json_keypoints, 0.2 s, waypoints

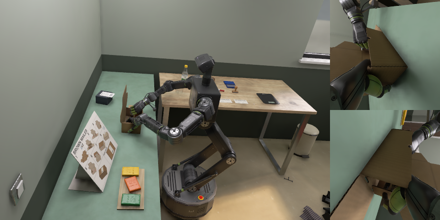R 572 -99 39, 82 -18 -55, 21 98 -1, 0, tips 14 34 108, 20 47 107, 6 46 65, -10 43 56, -22 42 51. L 559 118 22, 55 1 -83, -1 100 1, 15, tips 15 -30 125, 21 -59 124, 4 -59 124, -13 -59 121, -28 -61 109. Base. Camera 458 1694 1130, -8 -86 -50, -99 4 9
{"right": {"points": [473.4, -77.3, 104.6, 569.5, -108.3, 39.0, 573.6, -88.7, 38.9], "thumb": [14.1, 33.6, 108.4], "index": [20.0, 47.1, 106.6], "middle": [6.2, 46.4, 64.7], "ring": [-10.5, 43.1, 55.7], "little": [-22.1, 41.7, 50.6]}, "left": {"points": [492.6, 116.8, 122.5, 558.6, 135.4, 22.5, 558.9, 100.9, 22.2], "thumb": [14.5, -29.7, 124.6], "index": [20.6, -59.1, 124.1], "middle": [4.0, -59.4, 124.0], "ring": [-12.6, -59.3, 121.4], "little": [-27.8, -61.3, 109.1]}, "base": [0.0, 0.0, 0.000]}

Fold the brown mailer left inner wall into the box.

{"right": {"points": [470.5, -76.2, 91.3, 569.2, -107.9, 30.0, 573.3, -88.3, 29.8], "thumb": [19.4, 53.2, 94.5], "index": [23.0, 34.7, 96.4], "middle": [6.2, 45.7, 63.8], "ring": [-10.2, 42.3, 56.1], "little": [-21.6, 41.7, 50.6]}, "left": {"points": [489.9, 121.9, 103.2, 558.0, 136.7, 4.1, 557.5, 103.3, 4.4], "thumb": [14.5, -30.7, 124.6], "index": [20.6, -59.1, 123.1], "middle": [4.1, -58.7, 123.9], "ring": [-12.6, -59.7, 121.4], "little": [-27.8, -61.2, 109.1]}, "base": [0.0, -0.1, 0.000]}
